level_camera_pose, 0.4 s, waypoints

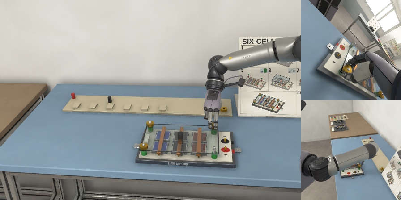R 186 637 1064, -1 100 -3, -35 -3 -93, 19, tips 13 23 104, 20 54 106, 5 55 105, -8 36 47. Base. Camera 694, -2 45 89, 100 5 0
R547659516499600497465497407019t500500500i500500500m500500500r500500500 B500500500

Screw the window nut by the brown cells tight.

R547659516496600498412496453004t502520493i498488496m499489495r500499501
